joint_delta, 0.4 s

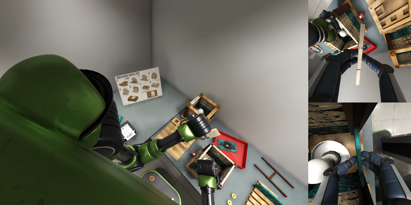R joints -31 -17 106 -29 -71 -140, 347 -130 104, -16 -17 -97, -98 15 13, 6, tips 0 -12 144, 12 11 147, -12 11 147. L joints -30 -1 126 -25 -92 -104, 466 7 322, 21 -41 -89, 73 67 -13, 2, tips 0 10 145, 12 -9 146, -12 -9 146. Torso joints 798. Base. Camera 86 47 993, 44 38 -82, 66 -76 0

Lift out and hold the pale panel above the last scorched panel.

R502500619515393440515t500493500i500507500m500507500 L500499501500500500498t500466478i500531479m500532479 B500500500
